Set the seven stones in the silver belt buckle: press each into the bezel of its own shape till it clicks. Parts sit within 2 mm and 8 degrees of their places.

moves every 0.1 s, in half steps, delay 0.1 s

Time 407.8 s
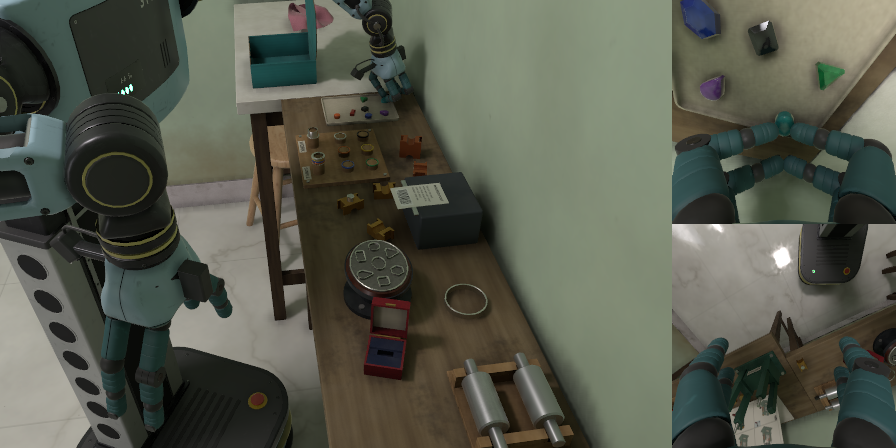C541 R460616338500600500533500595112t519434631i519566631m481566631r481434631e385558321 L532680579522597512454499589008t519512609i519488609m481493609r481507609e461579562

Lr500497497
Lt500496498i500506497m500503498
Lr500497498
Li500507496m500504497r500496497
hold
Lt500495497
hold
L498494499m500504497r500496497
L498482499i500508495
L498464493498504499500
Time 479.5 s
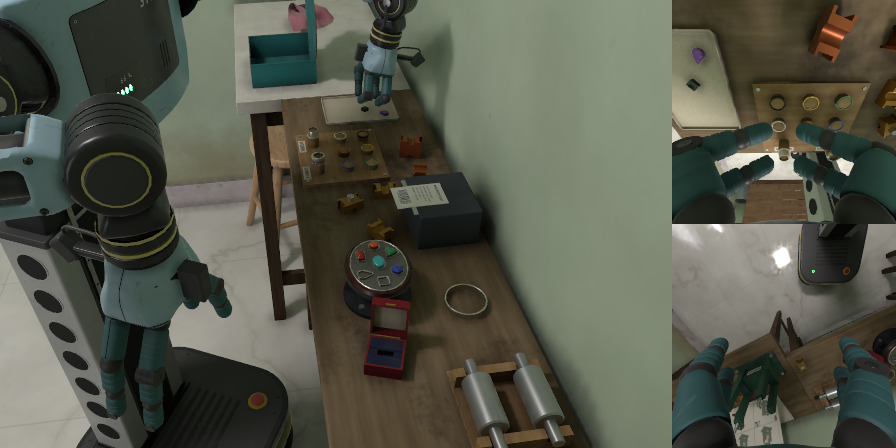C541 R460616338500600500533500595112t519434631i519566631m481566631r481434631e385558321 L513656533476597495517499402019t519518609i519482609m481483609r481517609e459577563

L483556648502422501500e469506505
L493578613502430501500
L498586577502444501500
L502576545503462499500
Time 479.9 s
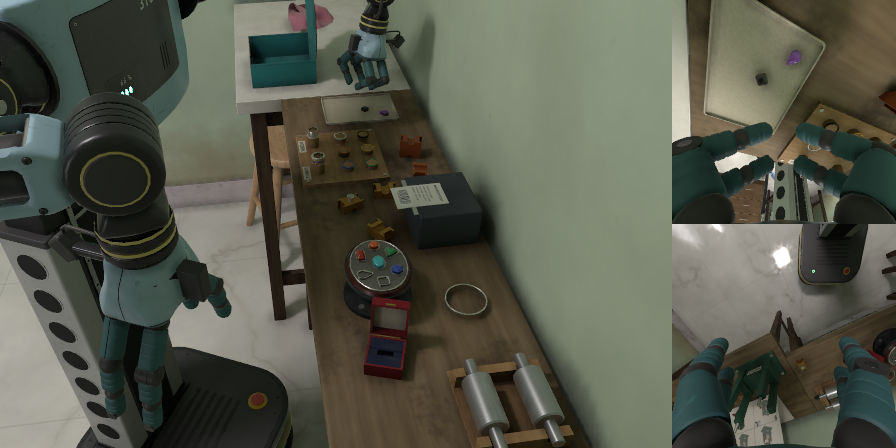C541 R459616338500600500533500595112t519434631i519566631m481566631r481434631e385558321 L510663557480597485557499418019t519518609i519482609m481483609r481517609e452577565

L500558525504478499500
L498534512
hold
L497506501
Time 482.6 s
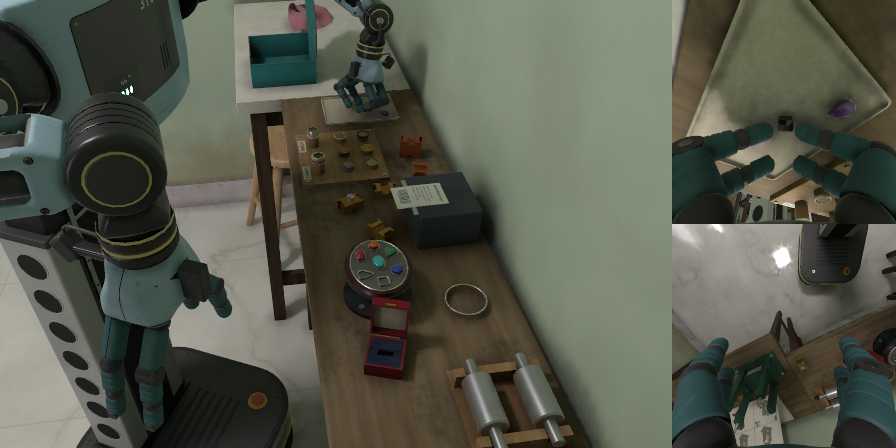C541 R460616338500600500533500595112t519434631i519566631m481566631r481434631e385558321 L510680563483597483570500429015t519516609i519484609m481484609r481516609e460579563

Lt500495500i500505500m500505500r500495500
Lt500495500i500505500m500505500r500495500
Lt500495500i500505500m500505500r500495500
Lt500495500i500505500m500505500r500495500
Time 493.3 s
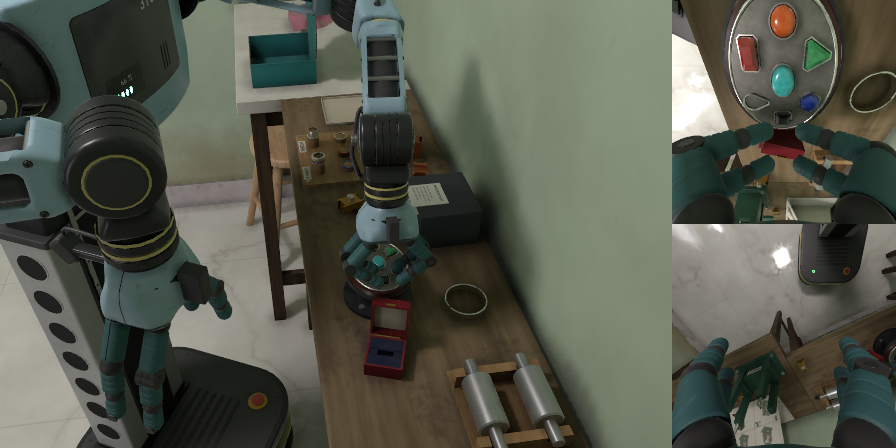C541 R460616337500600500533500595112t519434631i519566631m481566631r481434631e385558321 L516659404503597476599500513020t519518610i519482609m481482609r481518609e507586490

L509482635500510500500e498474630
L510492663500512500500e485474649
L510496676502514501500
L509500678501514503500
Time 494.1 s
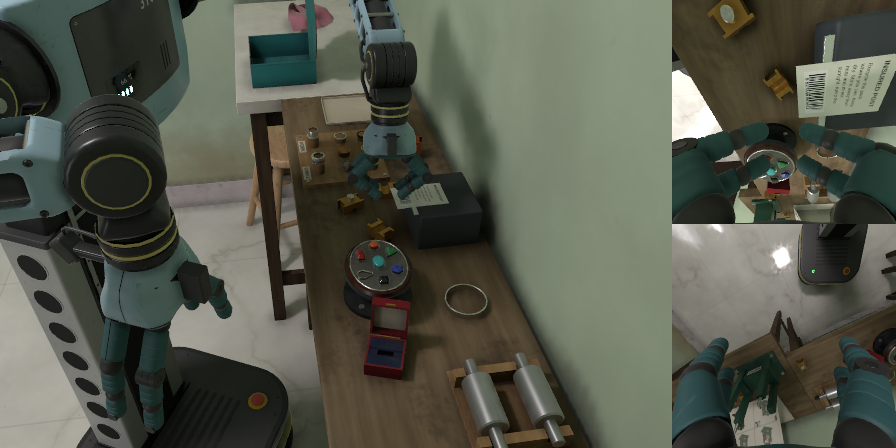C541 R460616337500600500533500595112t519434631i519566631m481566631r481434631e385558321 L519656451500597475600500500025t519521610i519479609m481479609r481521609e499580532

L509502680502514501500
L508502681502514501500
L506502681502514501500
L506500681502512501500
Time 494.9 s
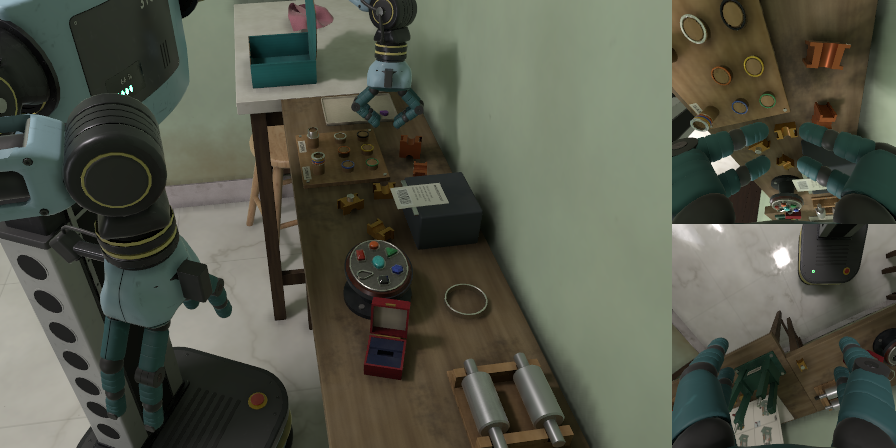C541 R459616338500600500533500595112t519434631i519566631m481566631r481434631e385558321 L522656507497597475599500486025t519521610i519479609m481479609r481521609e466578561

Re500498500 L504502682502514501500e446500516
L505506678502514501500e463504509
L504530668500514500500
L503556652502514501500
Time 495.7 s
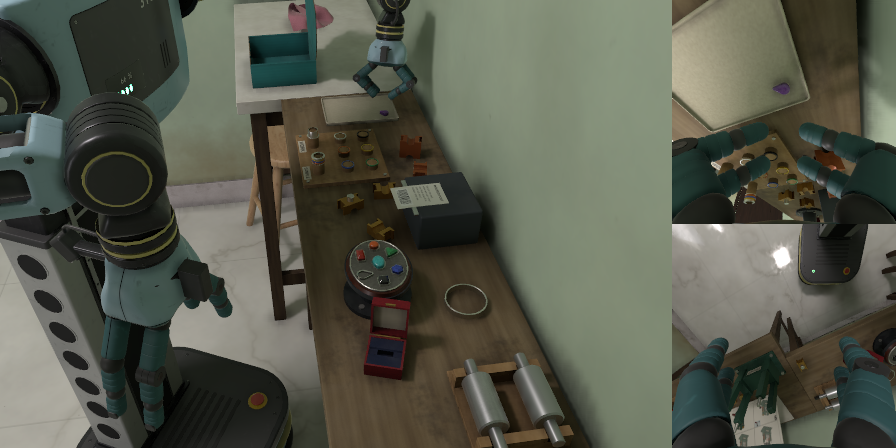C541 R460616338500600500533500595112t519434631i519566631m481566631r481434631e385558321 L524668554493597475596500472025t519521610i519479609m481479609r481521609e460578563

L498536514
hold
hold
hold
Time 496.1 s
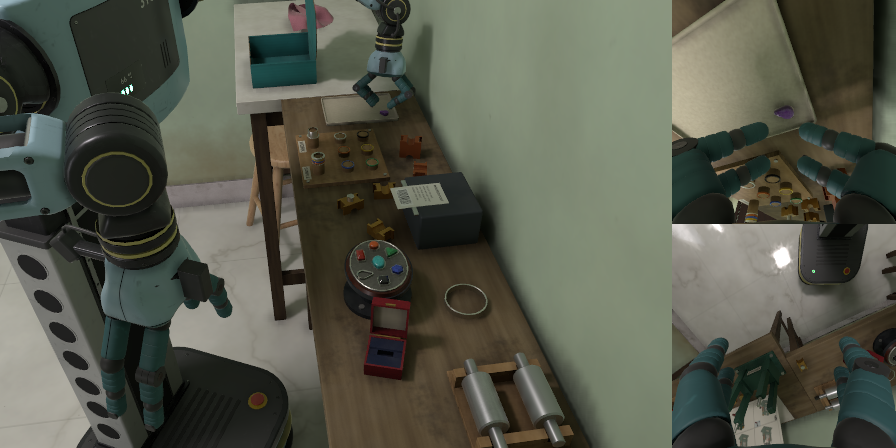C541 R460616338500600500533500595112t519434631i519566631m481566631r481434631e385558321 L524674556493597476596500471025t519521610i519479609m481479609r481521609e464579561

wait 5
L497498497
hold
hold
hold
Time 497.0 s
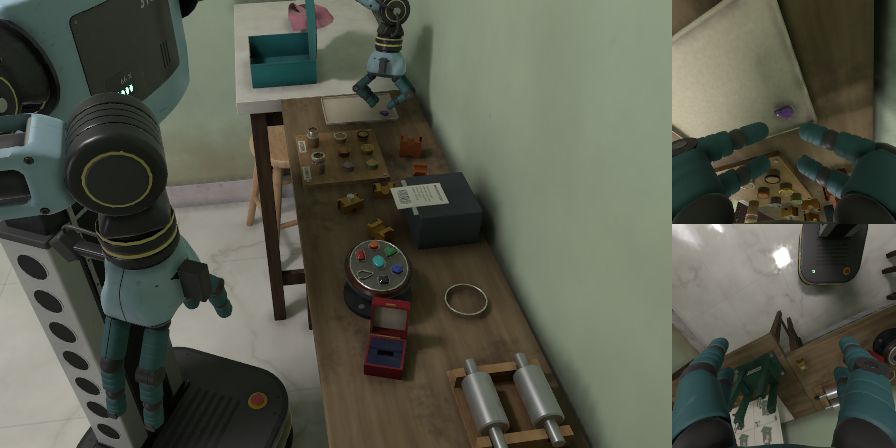C541 R460616338500600500533500595112t519434631i519566631m481566631r481434631e385557321 L524674556493597477596500471025t519521610i519479609m481479609r481521609e464579561

L498510499
L496520499
L496528499
L498528499
hold
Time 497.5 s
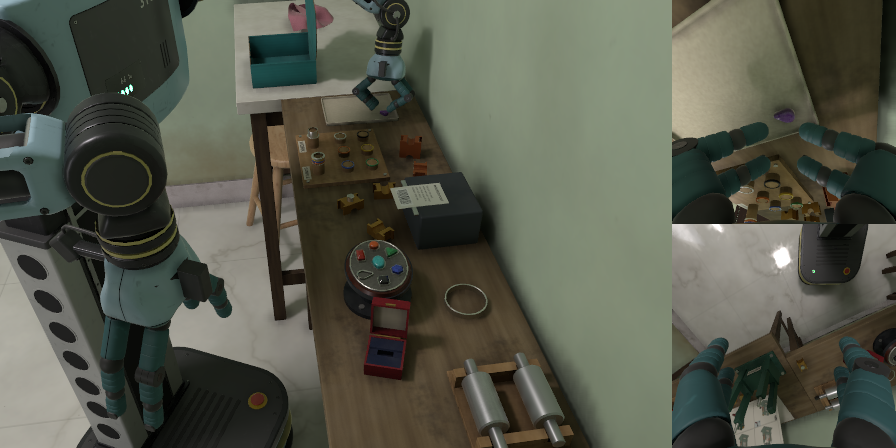C541 R460616338500600500533500595112t519434631i519566631m481566631r481434631e385558321 L523677556493597476596500471025t519521610i519479609m481479609r481521609e465579561

hold
L498502499
Lt500494500i500505500m500505500r500495500
hold
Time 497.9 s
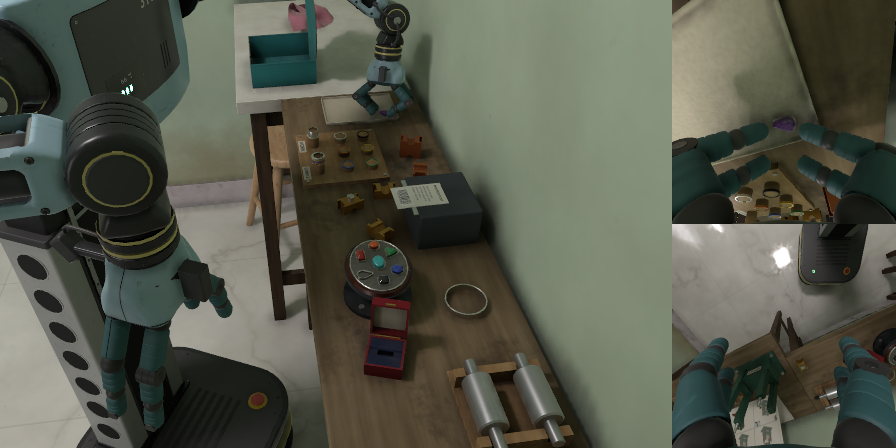C541 R460616338500600500533500595112t519434631i519566631m481566631r481434631e385558321 L524679556493597476596500471025t519521610i519479609m481479609r481521609e467580560

Li500505500m500505500r500495500
Lt500494500i500505500m500505500r500495500
Lt500494500i500505500m500505500r500495500
Li500505500m500505500r500495500
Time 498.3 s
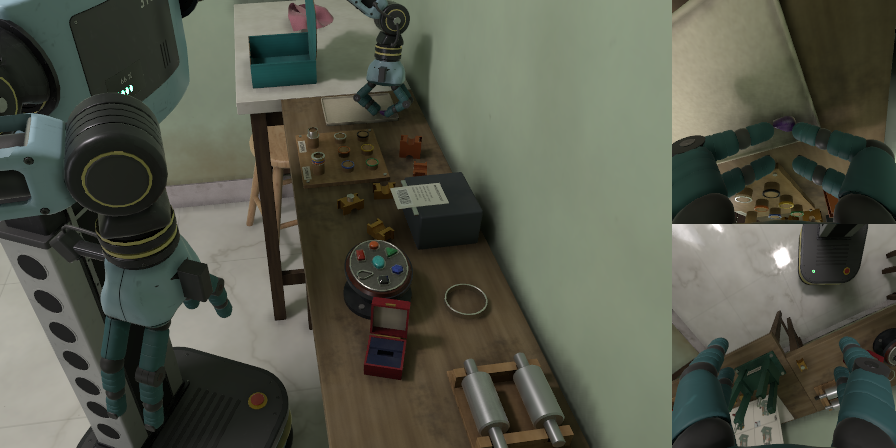C541 R460616338500600500533500595112t519434631i519566631m481566631r481434631e385558321 L524680556493597477596500471014t519514610i519484609m481484609r481516609e467580560

Lt500499499i500501499m500505500r500495500
Lm500505500r500495500
Lm500505500r500495500
Li500501499m500505500r500495500
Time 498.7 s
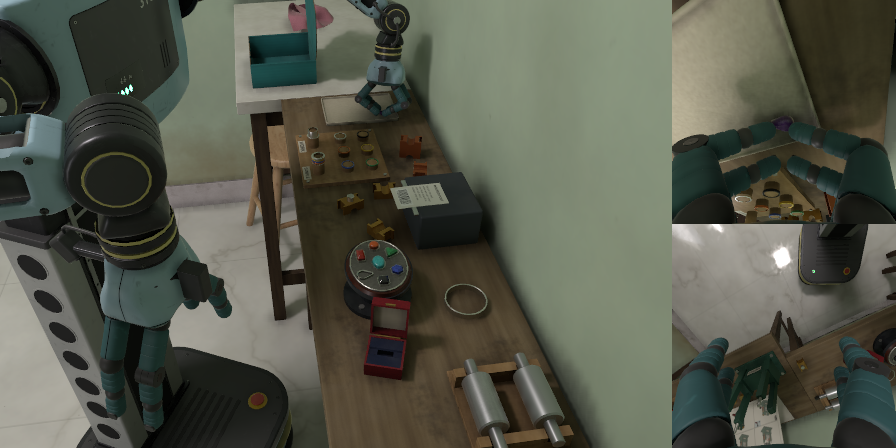C541 R460616338500600500533500595112t519434631i519566631m481566631r481434631e385558321 L524679556493597477596500471011t519512610i519485610m481490609r481510609e467580560

Lt500499499i500502499m500501499r500499499
Lt500497498i500505497m500502497r500498497
Lt500495497i500508495m500505495r500495495
Lt500494496i500510494m500506495r500494495
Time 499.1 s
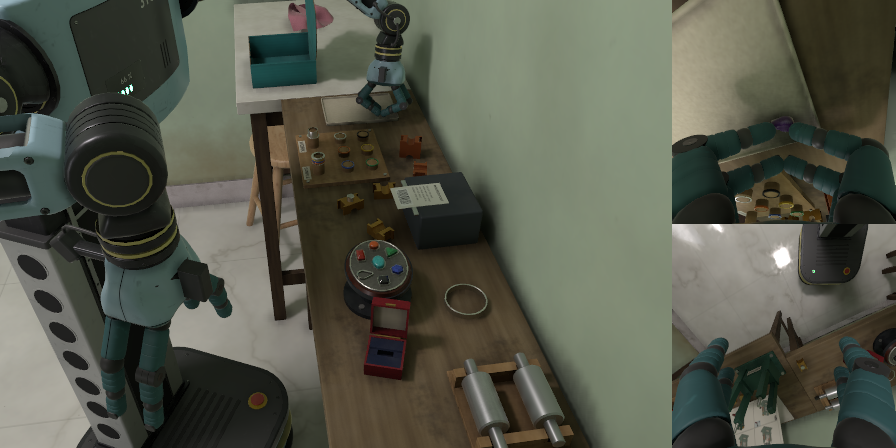C541 R460616338500600500533500595112t519434631i519566631m481566631r481434631e385558321 L524679556493597477596500471010t519512609i519485610m481493608r481507608e467580560

hold
hold
L496488499
L496476499500502500500
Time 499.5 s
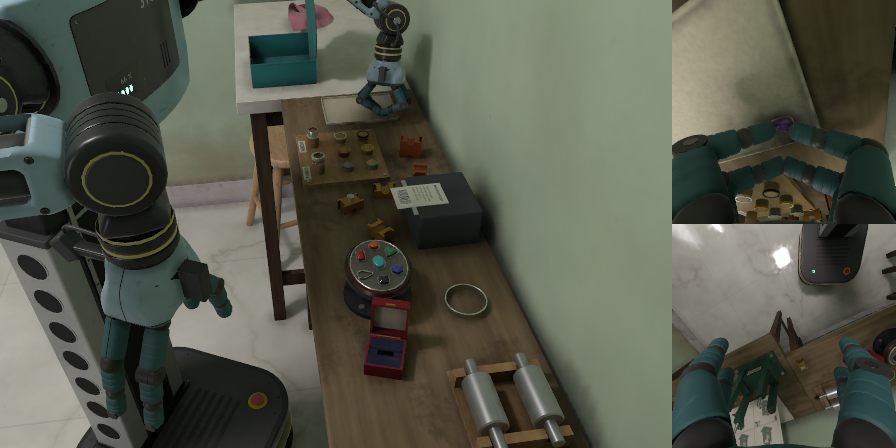C541 R460616338500600500533500595112t519434631i519566631m481566631r481434631e385558321 L524679556493597477596500471010t519512609i519485610m481494607r481506607e467580560

L494452492500510500500
L491432482500522500500
L488406458500544500500
L484392432500564500500
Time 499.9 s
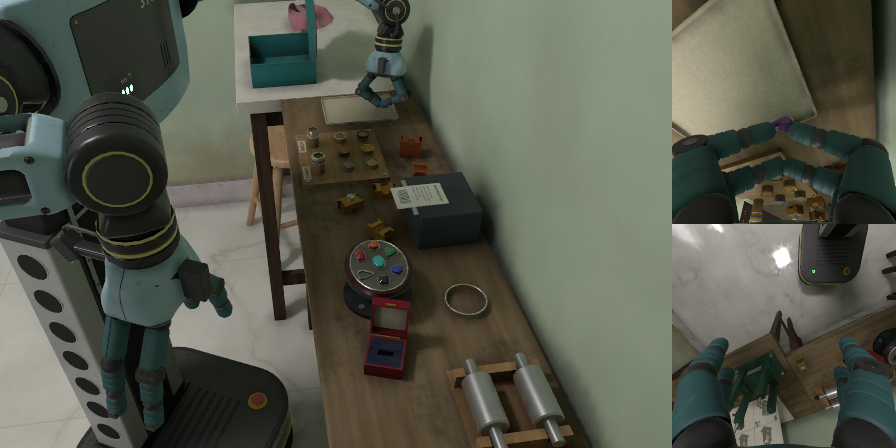C541 R460616338500600500533500595112t519434631i519566631m481566631r481434631e385557321 L523672554491597477594500465010t519512609i519485610m481494607r481506607e463579562

L483402398500582500500
L482424368500590500500
L484456343500594500500
L484478329500594500500
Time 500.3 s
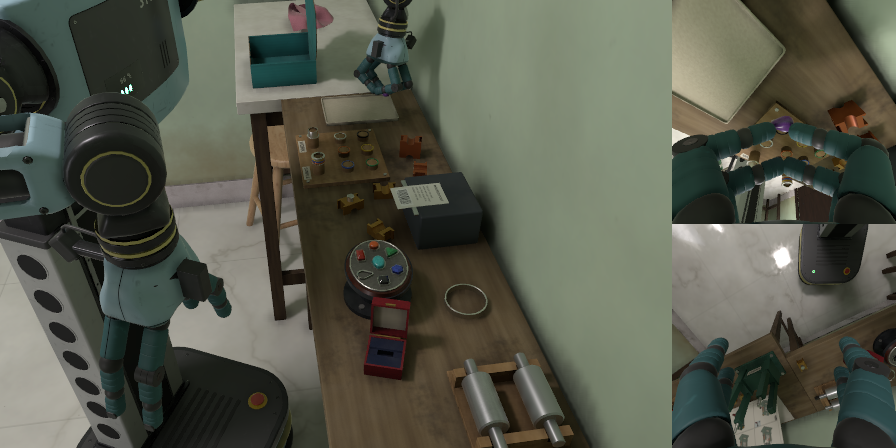C541 R459616338500600500533500595112t519434631i519566631m481566631r481434631e385557321 L520658538483597483571500429010t519512609i519485610m481494607r481506607e459577563

L485492320499594502500
L484498316499594502500e605504450
L482500315497592501500e616500435
L480498317497592501500e619496419
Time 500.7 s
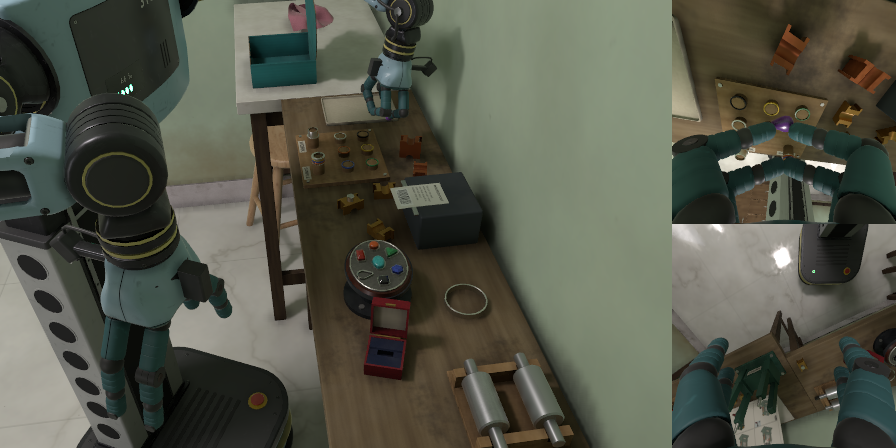C541 R460616338500600500533500595112t519434631i519566631m481566631r481434631e385557321 L519656511477597494526501404010t519512609i519485610m481494607r481506607e471578558

L479498319498592499500e621498399
L477498320498592499500e619500379
L475498317498592499500
L473500319497592501500
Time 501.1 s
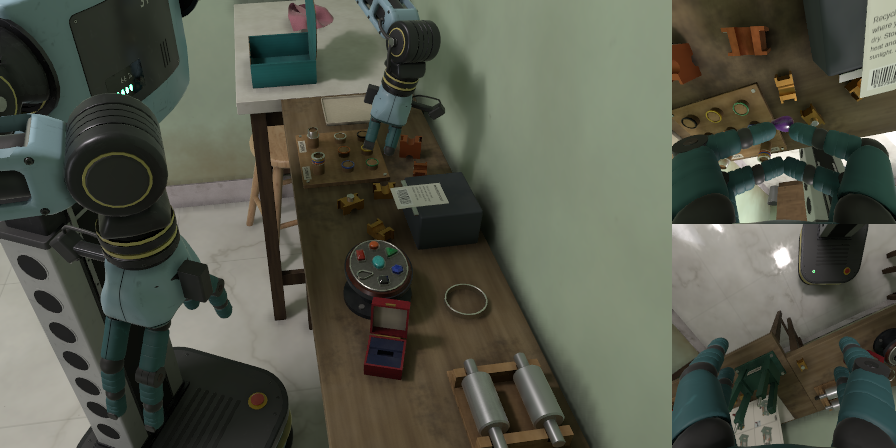C541 R460616337500600500533500595112t519434631i519566631m481566631r481434631e385557321 L516656482477597506476501403010t519512609i519485610m481494607r481506607e490578544

L471500318497592501500
L471500318497592501500
L471498318498592499500
L470498320498590499500
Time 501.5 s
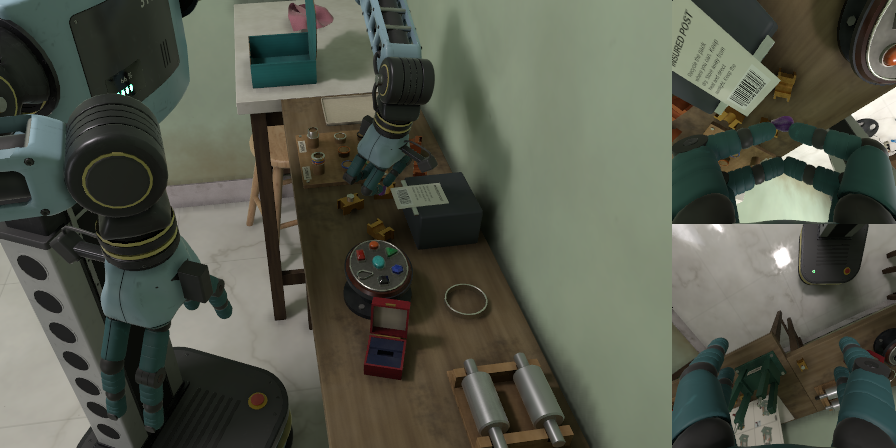C541 R460616337500600500533500595112t519434631i519566631m481566631r481434631e385557321 L512656454482597517432500427010t519512609i519485610m481494607r481506607e505579519

L470498326498588499500
L470502339498582499500
L476508368498570499500
L484516402496554499500
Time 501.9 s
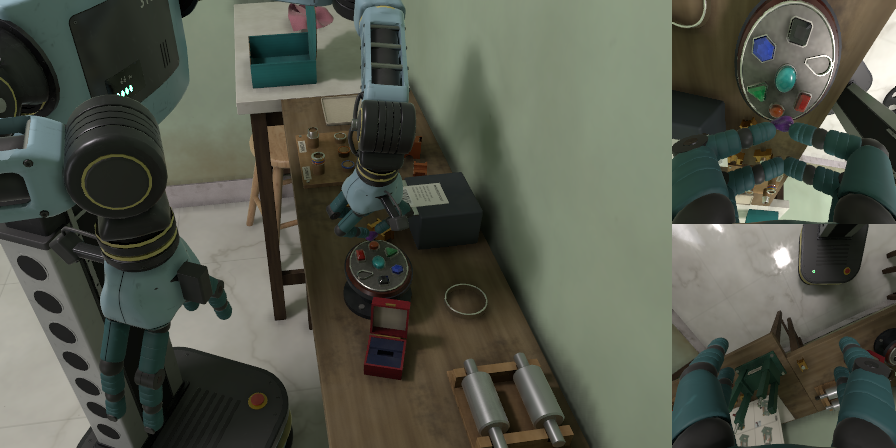C541 R460616337500600500533500595112t519434631i519566631m481566631r481434631e385557321 L508656427491597524406500466010t519512609i519485610m481494607r481506607e508581490

L491526443496534499500
L496530473
L498524493
hold
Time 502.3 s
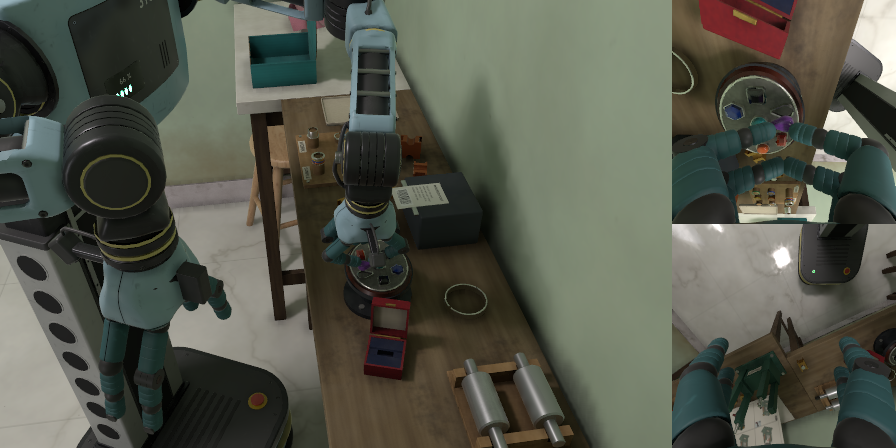C541 R459616337500600500533500595112t519434631i519566631m481566631r481434631e385557321 L507660417496597525401500485010t519512609i519485610m481494607r481506607e505584477

hold
hold
L499500502
L499500502
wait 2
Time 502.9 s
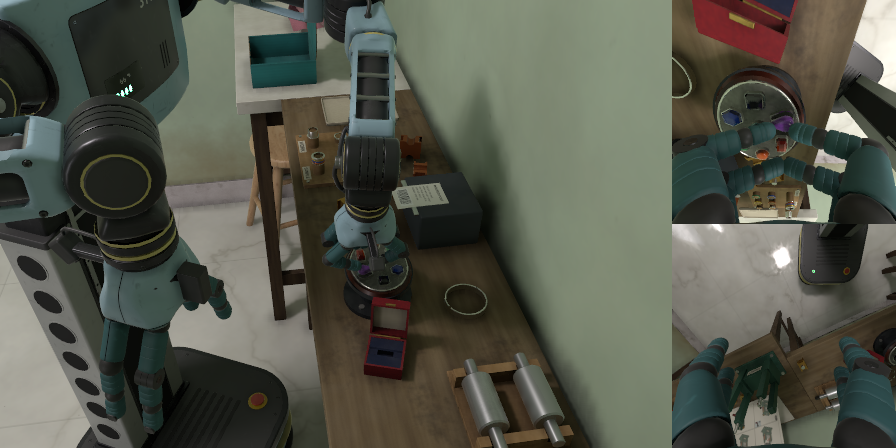C541 R460616337500600500533500595112t519434631i519566631m481566631r481434631e385557321 L507661416497597524401500485010t519512609i519485610m481494607r481506607e505584476

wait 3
L499500504
hold
hold
L499500504
L499502504
L499506504
L499508504
L499508504
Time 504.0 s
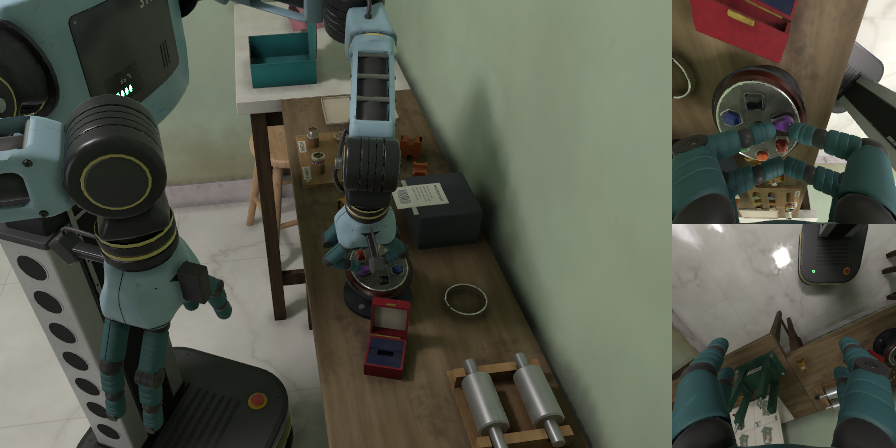C541 R459616337500600500533500595112t519434631i519566631m481566631r481434631e385557321 L507662417497597524401500485010t519512609i519485610m481494607r481506607e505585477

L499508504
L499508504
L499508504
hold
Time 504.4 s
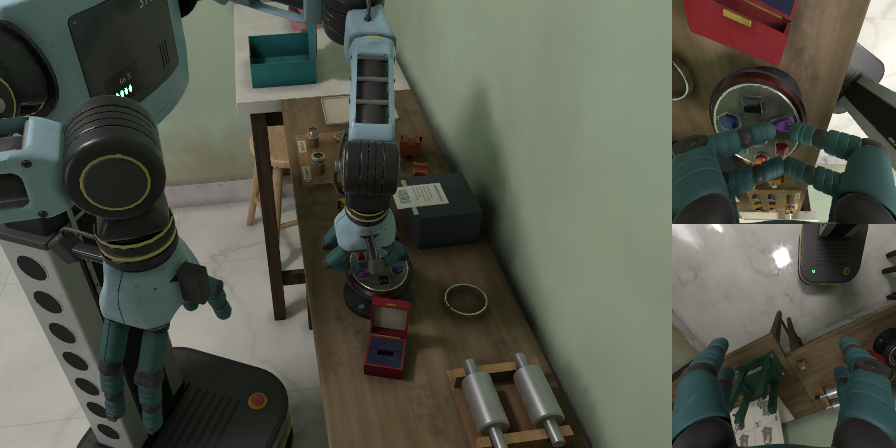C541 R459616337500600500533500595112t519434631i519566631m481566631r481434631e385557321 L507663417497597524401500485010t519512609i519485610m481494607r481506607e504585476

hold
hold
hold
L499508504
L499512504
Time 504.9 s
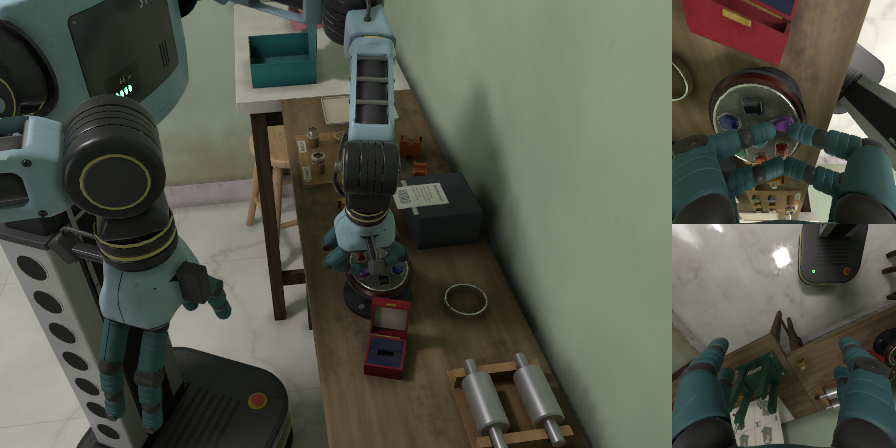C541 R459616337500600500533500595112t519434631i519566631m481566631r481434631e385557321 L507663417497597523401500485010t519512609i519485610m481494607r481506607e504585476

L499516504
L499520504
L499522504
L499524504
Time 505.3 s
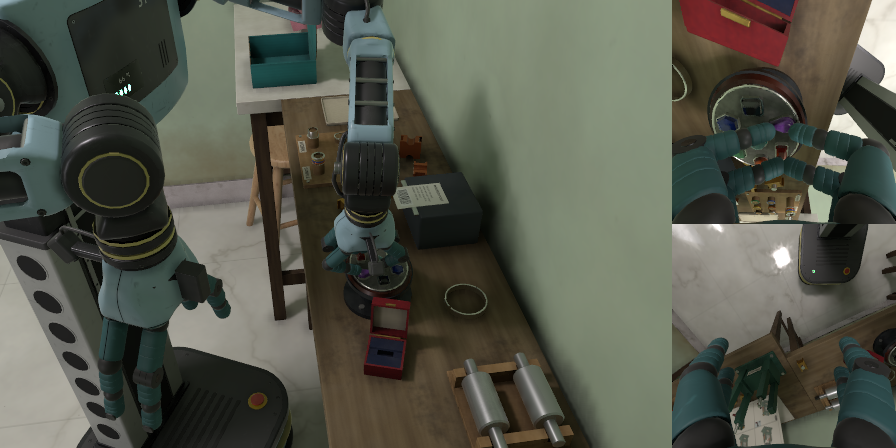C541 R459616337500600500533500595112t519434631i519566631m481566631r481434631e385557321 L507664417497597523401501485011t519511608i519485608m481494607r481506607e504586476

L501524504
L501522504
L501514504
L501508504
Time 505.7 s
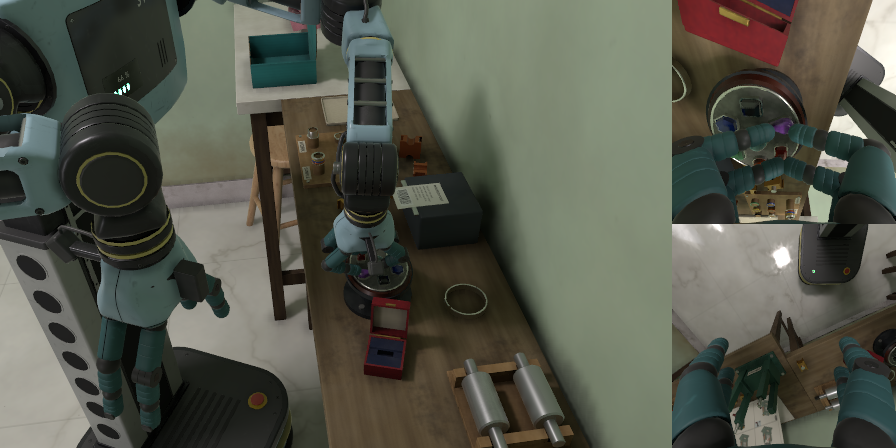C541 R459616337500600500533500595112t519434631i519566631m481566631r481434631e385557321 L507664417497598522401501485011t519511607i519484607m481494607r481506607e504586476

L501500504
L501496504
L499492504
L499492504504500501500
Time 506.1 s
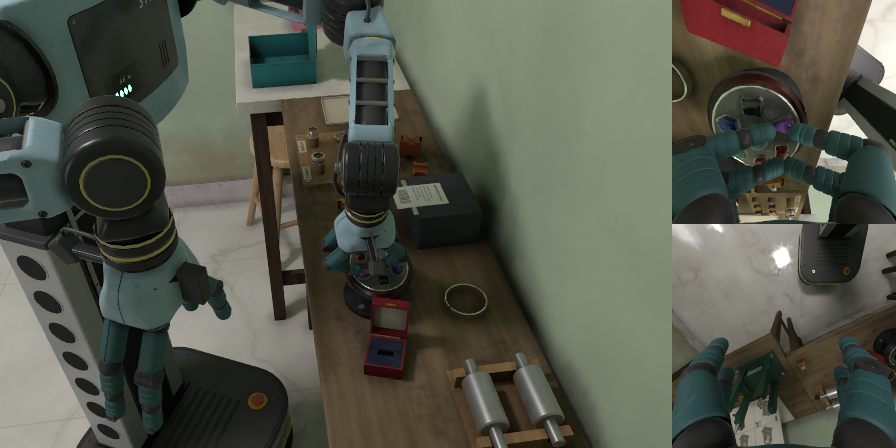C541 R459616337500600500533500595112t519434631i519566631m481566631r481434631e385557321 L507664417497597523401500485011t519512608i519485609m481494607r481506607e504586477

L499492504
hold
hold
hold
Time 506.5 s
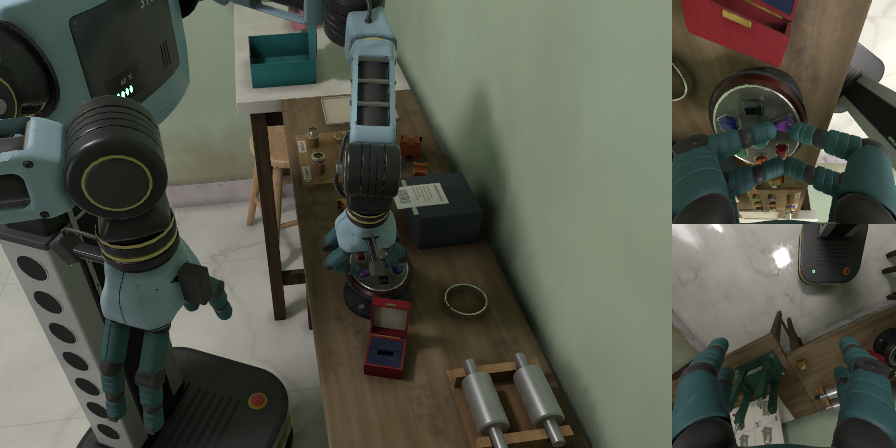C541 R460616337500600500533500595112t519434631i519566631m481566631r481434631e385557321 L507664416496597525401500485010t519512610i519485610m481494607r481506607e504586476

Lt500496497i500505496m500502498r500498498
Lt500500499i500500499m500499500r500500499
Lt500502500i500498500m500498500r500502500
Lt500505500i500495500m500496500r500504500
Lt500508500i500492500m500489500r500511501
Li500496500m500489501r500511501
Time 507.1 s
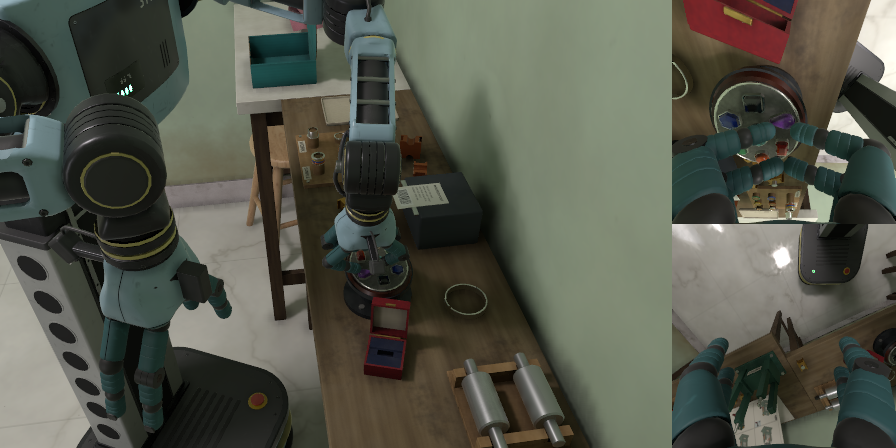C541 R459616337500600500532500595112t519434631i519566631m481566631r481434631e385557321 L507663417496597524401500485014t519514609i519484610m481492607r481508607e504585476

Li500499499r500509501
Lt500501500m500495501r500505501
hold
hold
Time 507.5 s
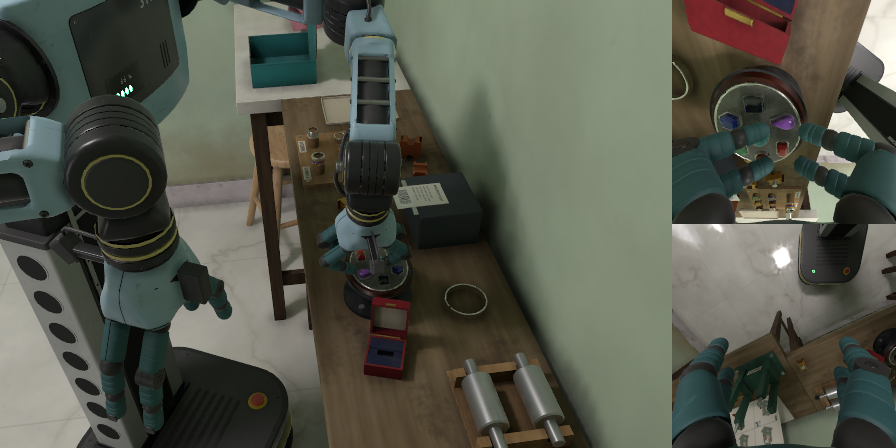C541 R460616337500600500533500595112t519434631i519566631m481566631r481434631e385557321 L507663417496597524401500485024t519520609i519480609m481482608r481518608e504585476

L499478504e503484499
L499456504t500503500i500497500m500496501r500504501
L501430504r500504500
L503414505i500497500
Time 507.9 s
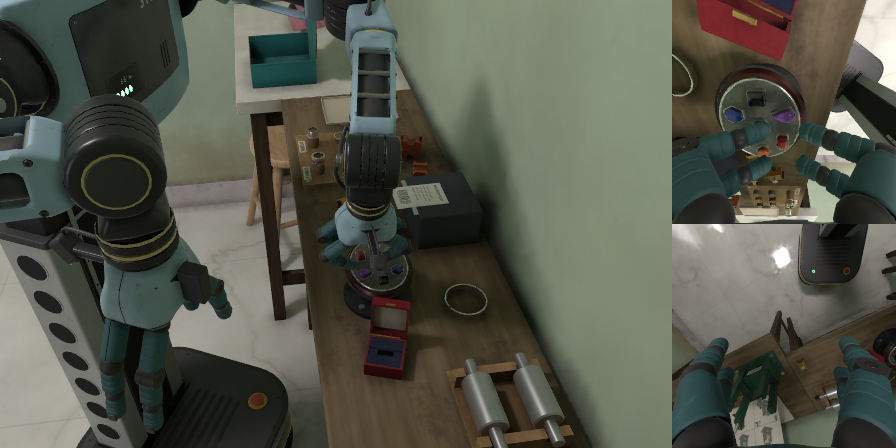C541 R460616337500600500533500595112t519434631i519566631m481566631r481434631e385557321 L507659417497597524401500485025t519521609i519479609m481479609r481520609e505584476

L510396508
L513388511m500499500
L513398511
L510420509
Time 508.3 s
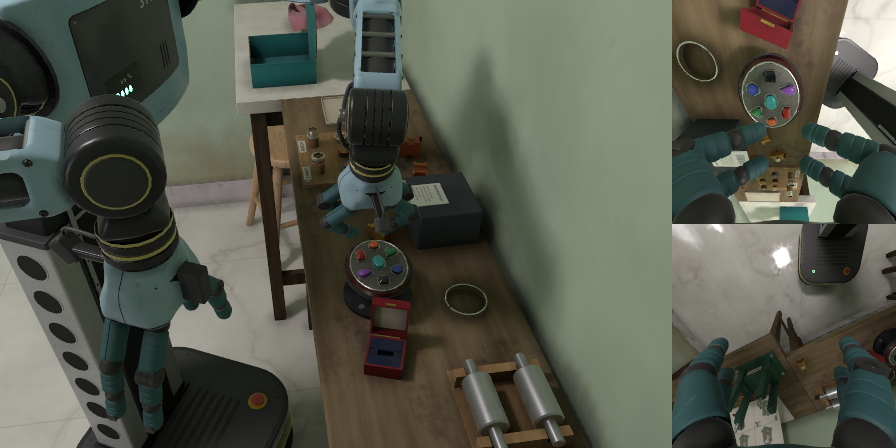C541 R460616337500600500533500595112t519434631i519566631m481566631r481434631e385557321 L509643418497597524401500485029t519523609i519477609m481477609r481523609e506576479

L506450506
hold
hold
hold
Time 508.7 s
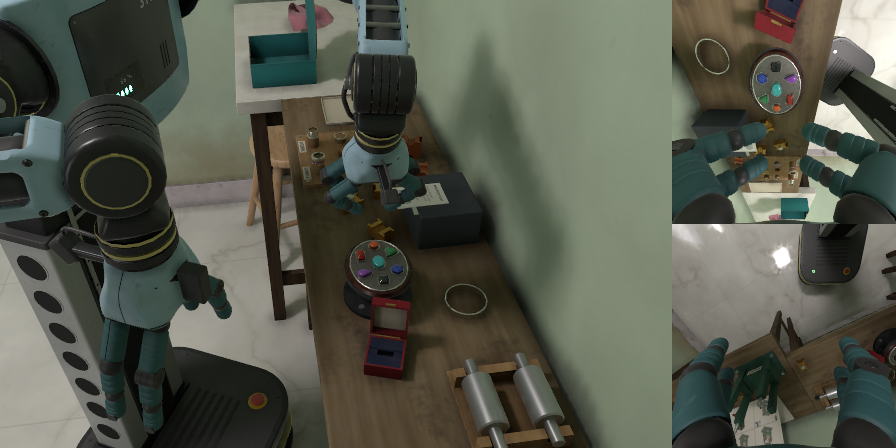C541 R459616337500600500533500595112t519434631i519566631m481566631r481434631e385557321 L510635418496597524401500485029t519523609i519477609m481477609r481523609e506571481

hold
hold
hold
hold
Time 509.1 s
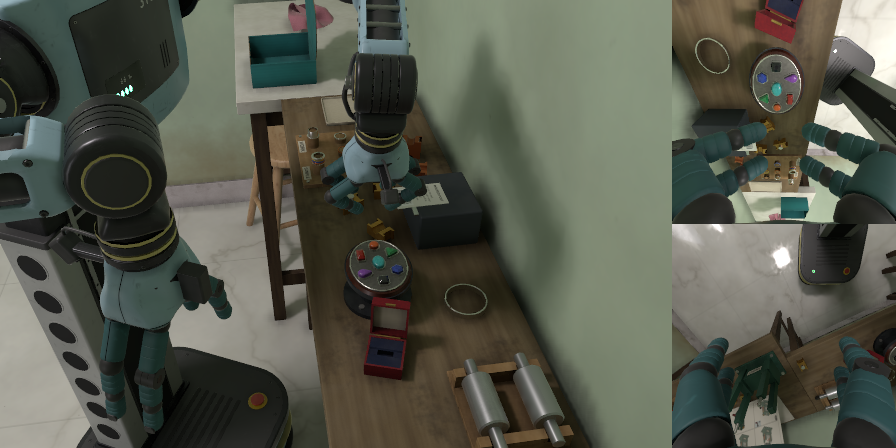C541 R460616337500600500533500595112t519434631i519566631m481566631r481434631e385557321 L510635418496597524401500485029t519523609i519477609m481477609r481523609e506571481

hold
hold
hold
hold
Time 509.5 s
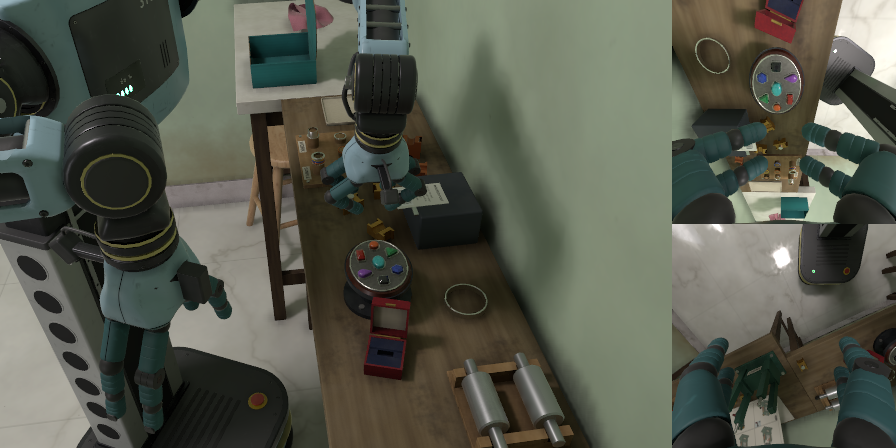C541 R460616337500600500533500595112t519434631i519566631m481566631r481434631e385557321 L510635418496597524401500485029t519523609i519477609m481477609r481523609e506571481

done
